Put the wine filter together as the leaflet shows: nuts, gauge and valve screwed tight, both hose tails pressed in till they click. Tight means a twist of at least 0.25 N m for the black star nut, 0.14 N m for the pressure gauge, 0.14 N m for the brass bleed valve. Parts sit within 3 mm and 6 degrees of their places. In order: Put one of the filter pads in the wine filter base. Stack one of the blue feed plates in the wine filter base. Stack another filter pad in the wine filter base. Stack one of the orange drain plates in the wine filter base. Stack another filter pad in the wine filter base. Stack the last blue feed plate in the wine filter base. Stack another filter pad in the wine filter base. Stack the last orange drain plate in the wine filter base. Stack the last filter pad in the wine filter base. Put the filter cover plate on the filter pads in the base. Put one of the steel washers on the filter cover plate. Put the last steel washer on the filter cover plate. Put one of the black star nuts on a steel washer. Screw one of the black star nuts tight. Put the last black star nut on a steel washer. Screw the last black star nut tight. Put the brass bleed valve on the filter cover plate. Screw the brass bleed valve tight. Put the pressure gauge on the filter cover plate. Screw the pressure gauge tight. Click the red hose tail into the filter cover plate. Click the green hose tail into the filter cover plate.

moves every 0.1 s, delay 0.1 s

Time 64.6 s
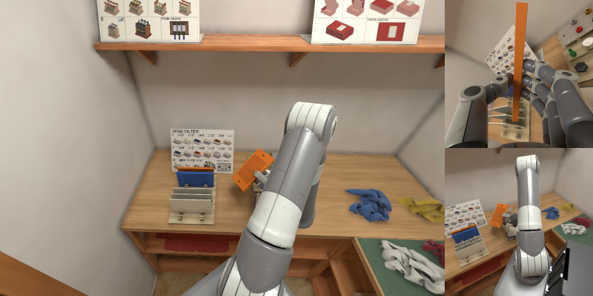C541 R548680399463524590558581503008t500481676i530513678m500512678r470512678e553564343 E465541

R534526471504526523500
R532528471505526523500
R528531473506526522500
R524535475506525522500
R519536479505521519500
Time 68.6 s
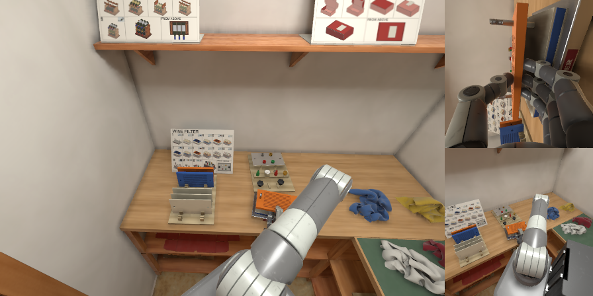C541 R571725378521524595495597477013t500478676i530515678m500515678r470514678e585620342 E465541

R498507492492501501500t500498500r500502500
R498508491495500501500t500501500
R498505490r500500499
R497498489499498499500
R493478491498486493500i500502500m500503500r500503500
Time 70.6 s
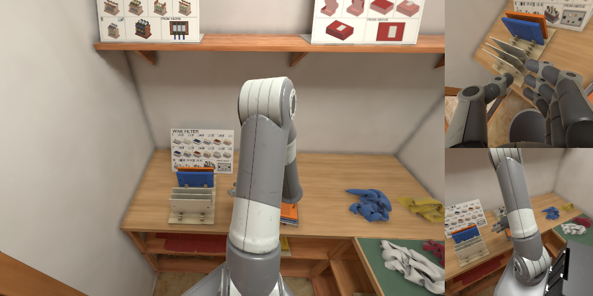C541 R512681381437567539575541552018t500478676i530519678m500520678r470520678e523547335 E465541

R446494513504472479500
R446497512504473478500
R447501511504474478500
R448505510503474478500e465499487
R450510509503475477500e468504493
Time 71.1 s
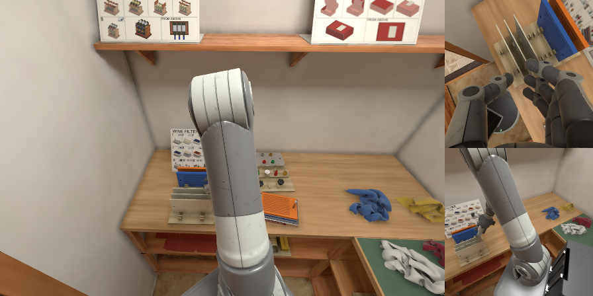C541 R483681387455588515547509588018t500478676i530519678m500520678r470520678e501539322 E465541

R452515508503477476500e465509498
R455524504503478474500e456516502
R460533499503480474500e446525503
R473537498502486481500e451528505
R489536497501493489500e466525509
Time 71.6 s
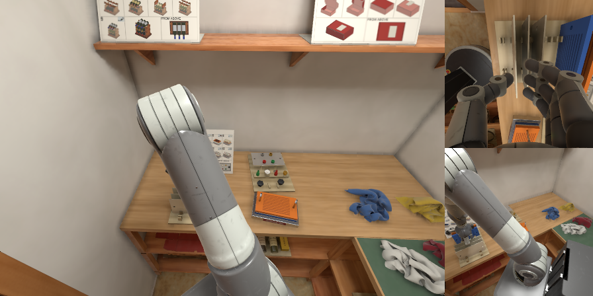C541 R459693389494599508506492600018t500478676i530519678m500520678r470520678e478547322 E465541

R500524498
R502509499
hold
R501500499
hold
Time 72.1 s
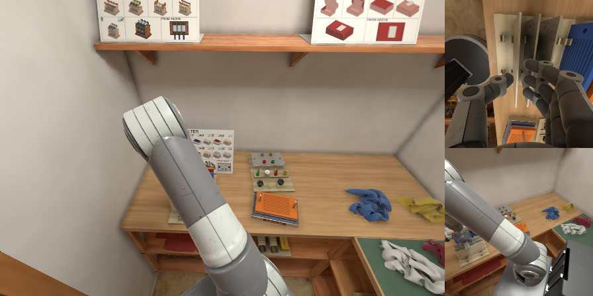C541 R458702389500600509502491600018t500478676i530519678m500520678r470520678e469554325 E465541

R501500500500500499500
R501503500t500502500i500499500m500498500r500499500
R500511500t500507498i500497499m500496499r500496499
R500515500t500502499i500499499m500498499r500499499
R500513501t500507498i500496499m500496499r500496499
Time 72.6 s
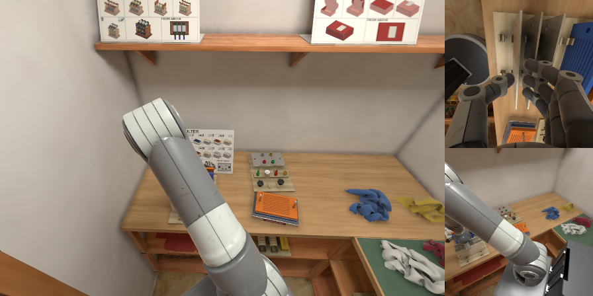C541 R458705389501600509502491600012t500481675i530518678m500517678r470518678e468555326 E465541

R500510500t500500501i500501500m500499500r500500501
R500509498t500504499i500498500m500498500r500498500
R500510498t500497501i500500501m500501500r500500501
R500510499t500498501i500500501
R500508499
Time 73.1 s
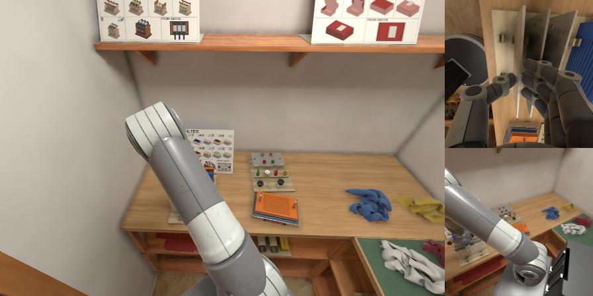C541 R458711388501600509502491600009t500483675i530516678m500516678r470516678e466559329 E465541

hold
hold
Rt500505500i500495500m500496501r500494500
R500501501
Rt500505500i500495500m500496500r500494499
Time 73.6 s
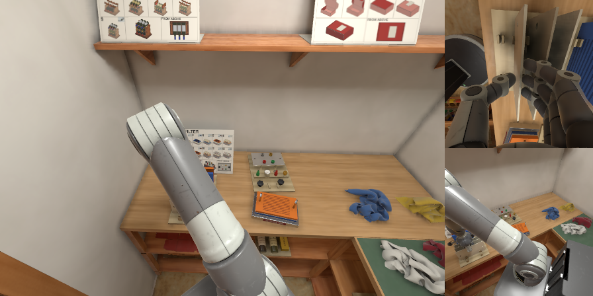C541 R458712388501600509502491600008t500484676i530514678m500515678r470514679e466560330 E465541

Rt500505500i500495500m500494500r500494500
Rt500501500i500495500m500494500r500499500
Ri500499500m500498500r500499500
Rt500508496i500497498m500498498r500496497
R500500501t500516493i500494497m500495497r500492497
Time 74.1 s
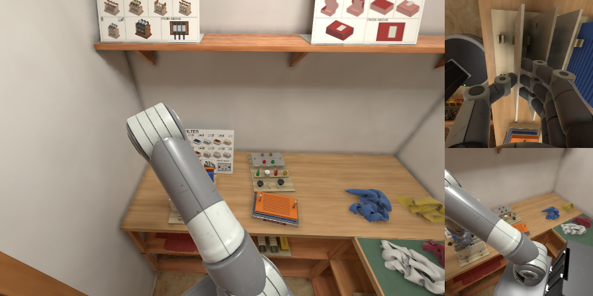C541 R458713388501600509502491600001t500485677i530510679m500510679r470510679e466560330 E465541

Rt500521489i500490495m500491495r500489495
Rt500520490
Rm500491496
R500499500t500519491
R500497500
R500492500
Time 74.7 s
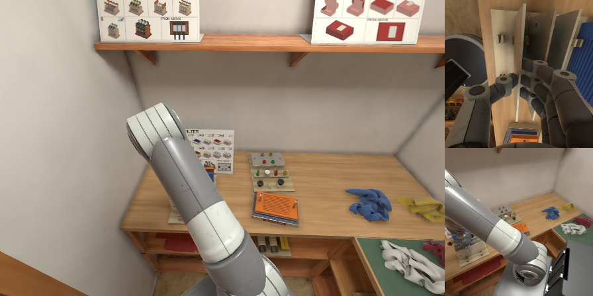C541 R458712388501600509502491600000t500488675i530510678m500510678r470510678e466560330 E465541

R500485499
R500474499
R500460500
R501452500
R501449500
